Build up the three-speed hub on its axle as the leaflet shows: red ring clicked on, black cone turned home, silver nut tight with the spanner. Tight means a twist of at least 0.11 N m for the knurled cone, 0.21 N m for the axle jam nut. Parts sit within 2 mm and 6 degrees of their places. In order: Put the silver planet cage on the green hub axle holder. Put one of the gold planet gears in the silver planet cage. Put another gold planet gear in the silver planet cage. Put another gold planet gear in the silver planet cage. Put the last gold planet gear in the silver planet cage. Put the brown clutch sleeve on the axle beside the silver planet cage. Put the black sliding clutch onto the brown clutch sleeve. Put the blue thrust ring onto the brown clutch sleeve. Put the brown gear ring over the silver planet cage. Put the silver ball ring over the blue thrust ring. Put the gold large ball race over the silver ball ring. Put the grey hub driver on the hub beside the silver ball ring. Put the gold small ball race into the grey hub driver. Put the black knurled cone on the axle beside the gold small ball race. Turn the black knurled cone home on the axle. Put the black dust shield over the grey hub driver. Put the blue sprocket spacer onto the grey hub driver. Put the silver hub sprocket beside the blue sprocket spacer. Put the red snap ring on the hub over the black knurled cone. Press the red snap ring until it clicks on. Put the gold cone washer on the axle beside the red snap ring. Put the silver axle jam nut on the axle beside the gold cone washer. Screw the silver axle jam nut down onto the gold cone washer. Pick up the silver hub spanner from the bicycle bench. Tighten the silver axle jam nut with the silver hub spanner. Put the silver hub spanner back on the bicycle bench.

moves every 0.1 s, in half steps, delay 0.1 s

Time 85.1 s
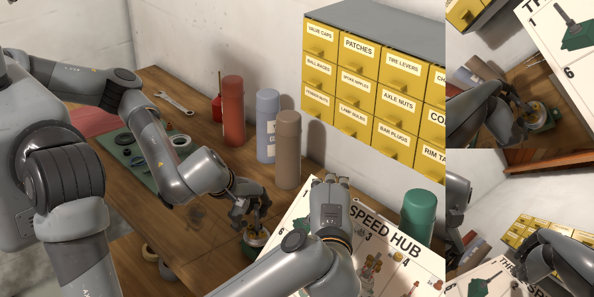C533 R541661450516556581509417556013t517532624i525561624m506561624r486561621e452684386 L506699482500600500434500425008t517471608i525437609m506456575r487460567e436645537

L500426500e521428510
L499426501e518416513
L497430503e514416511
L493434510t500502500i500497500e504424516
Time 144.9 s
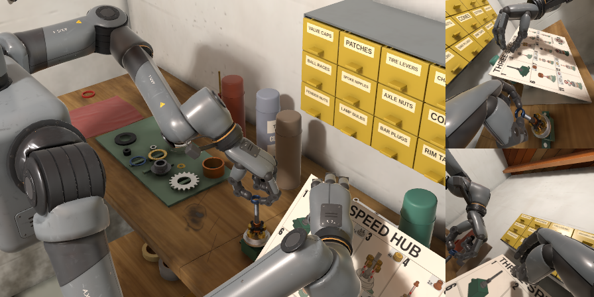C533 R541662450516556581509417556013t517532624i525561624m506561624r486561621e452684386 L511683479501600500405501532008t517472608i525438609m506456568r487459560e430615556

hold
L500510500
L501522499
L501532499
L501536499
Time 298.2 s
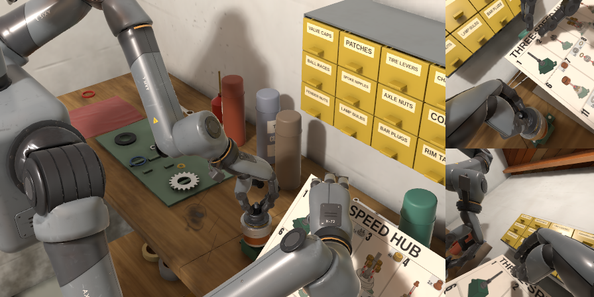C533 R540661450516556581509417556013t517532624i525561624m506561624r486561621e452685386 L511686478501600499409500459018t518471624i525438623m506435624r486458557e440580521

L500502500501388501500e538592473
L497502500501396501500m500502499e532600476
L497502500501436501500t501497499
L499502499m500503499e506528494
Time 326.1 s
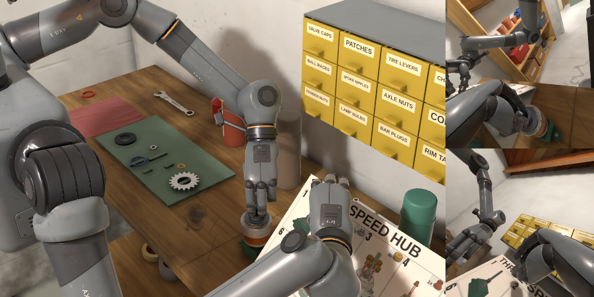C533 R541661450516556581509417556013t517532624i525561624m506561624r486561621e452684386 L510686479500600499501501600012t517467623i525437625m506440624r487458558e443591526

hold
Lt500502500i500498500m500498500
Lt500502500i500497500m500498500
Lt500503500i500496500m500497500
Lm500497500
hold
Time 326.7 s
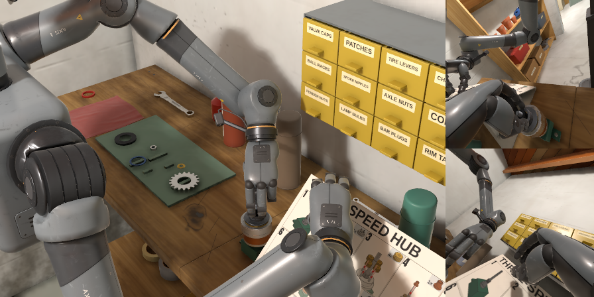C533 R541662450516556581509417555013t517532624i525561624m506561624r486561621e452684386 L510686479500600499501501600020t517471624i525433625m506436624r487458558e443591526

Lm500498500
Lm500499500
Lm500501500
Lm500501500
hold
L500502500500472500500e487492527
L499502499500426500500i500501500r500501502
L499500499500398500500
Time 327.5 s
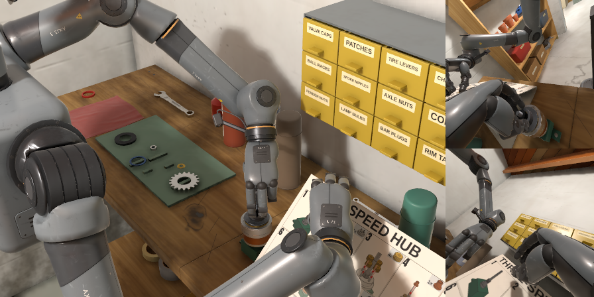C533 R541662450516556581509417555013t517532624i525561624m506561624r486561621e452684386 L510686479500600500493500600021t517472624i525432625m506436623r487458558e442590528

L499500499500390500500m500499501
L500500497499390499500
L500500497500390497500
L500500500501390499500
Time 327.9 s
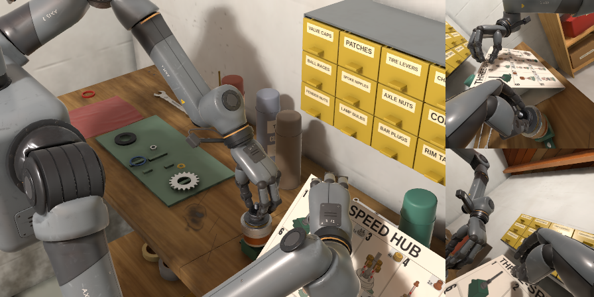C533 R540661450516556581509417556013t517532624i525561624m506561624r486561621e452684386 L510686478500600499423501564021t517472624i525433625m506436624r487459560e436582535

L500500500500390500500e514482449
L501500499500390500500r500500502
L501500499503390500500
L501502499503390500500r500500503e532532442
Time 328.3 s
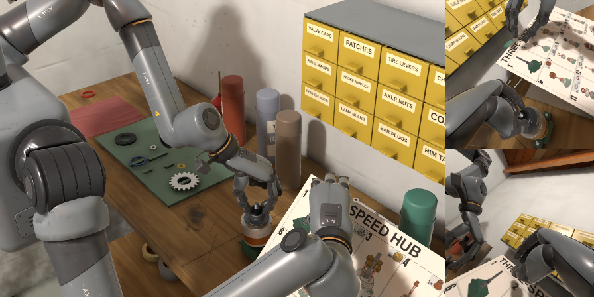C533 R541661450516556581509417556013t517532624i525561624m506561624r486561621e452684386 L511686478500600499401500487021t517472624i525433625m506435624r487459560e438579527

L501502499501390499500e535558459
L500502500500390500500i500501500r500500502e538580467
L500502500501390501500r500501502e537608477
L497502500501418501500m500499501r500501502e525592486
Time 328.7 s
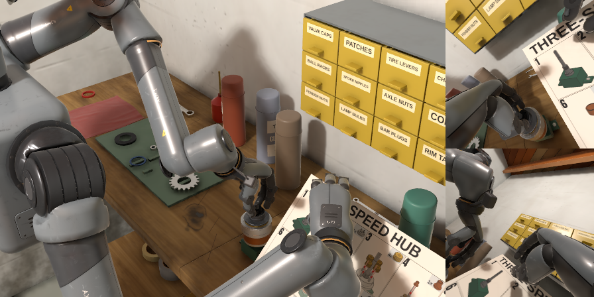C533 R541661450516556581509417556013t517532624i525561624m506561624r486561621e452684386 L511686478501600499443500418021t517472624i525433625m506435624r487459563e445590517

L497504500501464501500r500501502
L499502499501492501500r500500502
Li500502500
Lt500495500i499506500m500502500
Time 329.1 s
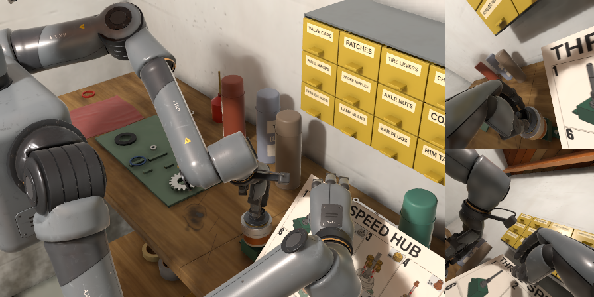C533 R541662450516556581509417556013t517532624i525561624m506561624r486561621e452684386 L511686478500600501476501403021t517472624i525434625m506435624r487460566e448601515

Li499506500m500501500
Lt500495500i499507500
Lt500499500i500503499
Lt501487496i499508497m500506498r500500499
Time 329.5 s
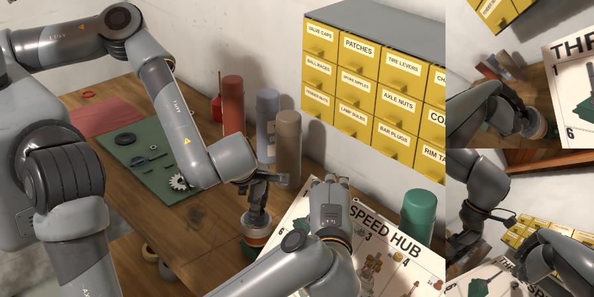C533 R541662450516556581509417556013t517532624i525561624m506561624r486561621e452684386 L511686478500600501476501403016t517469624i525438626m506436624r487460566e448601515

Lt503476491i499513495m500511496r500500497
Lt504470487i499517493m500514494
Lr500500497
L499502501500528500500r500500497
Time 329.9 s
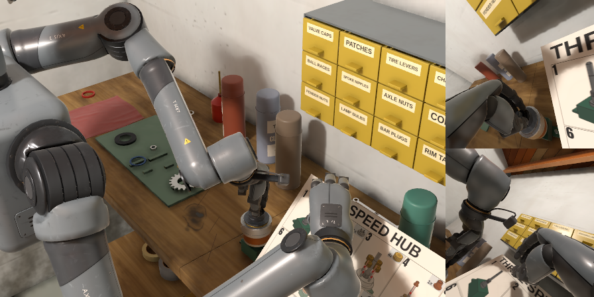C533 R541661450516556581509417555013t517532624i525561624m506561624r486561621e452684386 L511686478500600501476501403013t517467623i525438625m506439624r487460564e448601515

L499502501500572500500
L499500501499602501500r500500497
L500502503499610501500e468462578
L500502503500612500500r500500497
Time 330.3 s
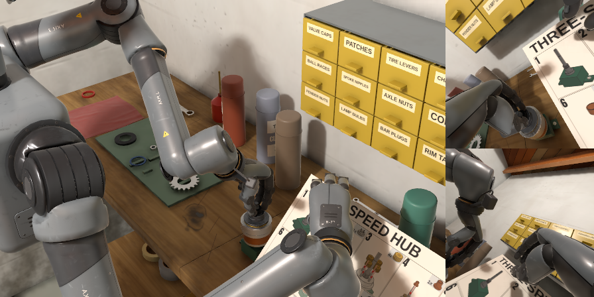C533 R540661450516556581509417555013t517532624i525561624m506561624r486561621e452684386 L510686478500600501428500430012t517467623i525438625m506439624r487460560e445597524

L499500501500612500500e459478575
L499502501500612500500
L500502503500612500500t502472487m500511495r500499499e465484550
L500502503501604501500
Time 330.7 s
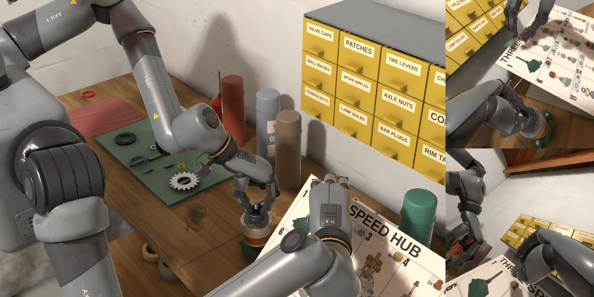C533 R541661450516556581509417555013t517532624i525561624m506561624r486561621e452685386 L510686478501600500400501506012t518467623i525438625m506439623r487460558e437591540

L500502500501594501500
L499504499499588501500m500510495r500499499
L501502499499586499500e521442400
L506500500500586497500e527482419
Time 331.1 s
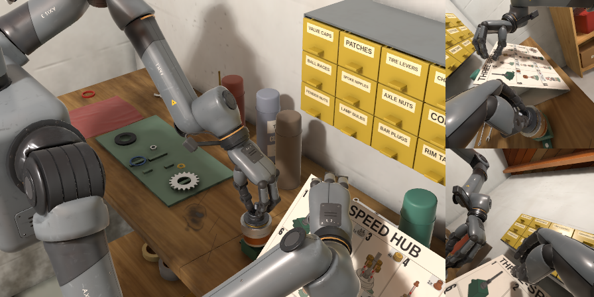C533 R540661450516556581509417556013t517532624i525561624m506561624r486561621e452684386 L510686478500600499428501569011t520466623i525438625m506439623r487458557e435582536

L504500501501590501500t498474489r500499499e530530462
L504500501501600501500e534568494
L504502504501588501500e530574501
L503502503503548500500
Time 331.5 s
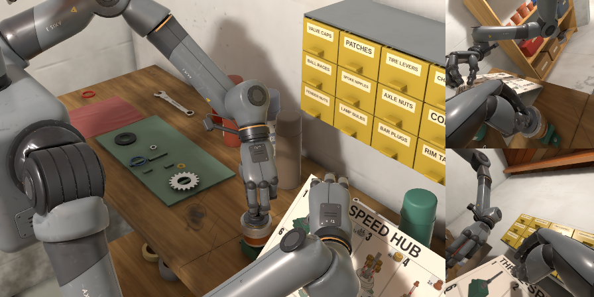C533 R541661451516556581509417556013t517532624i525561624m506561624r486561621e452684386 L510686479500600498489502599010t522466623i525438625m506440623r486457556e441586526

L501502501503514500500t495474489
hold
hold
Lt496485495i499510497m500506498
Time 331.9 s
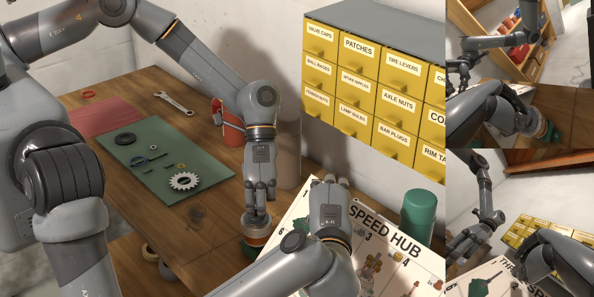C533 R540661450516556581509417555013t517532624i525561624m506561624r486561621e452684386 L510686479500600499500501600010t522465623i525438625m506440623r486457556e443591526

Lt500499500i500501500m500501500
Lt500501500i500499500m500499500
Lt500502500i500498500m500498500
Lt499502500i500498500m500498500
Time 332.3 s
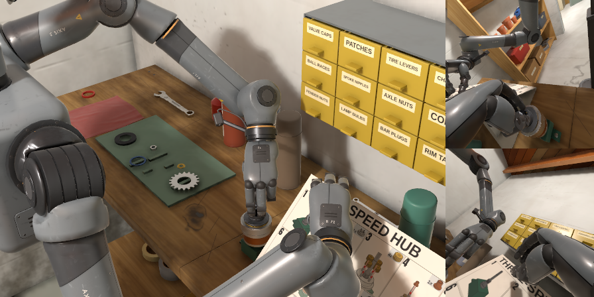C533 R541661450516556581509417555013t517532624i525561624m506561624r486561621e452684386 L510686479500600499501501600012t523467623i525437625m506438624r486457556e443591526

Lt499503500i500497500m500497500
Lt499503500i500497500
Lt499503500
Li500499500
hold
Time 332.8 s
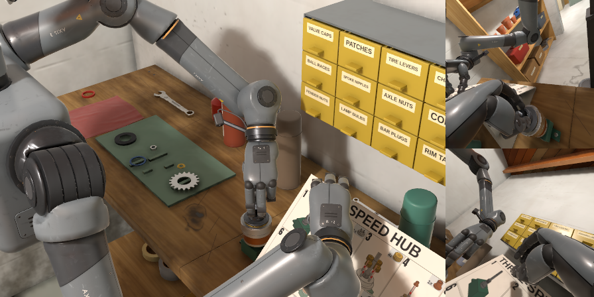C533 R541661450516556581509417555013t517532624i525561624m506561624r486561621e452684386 L510686479500600500501500600019t522470623i525434625m506436623r486457556e443591526

hold
L500480500e497496508
L500462500e489486517
L500460500t498501500m500501500r500501504e490486516
L499470499t496501501m500500501r500501505e493490510
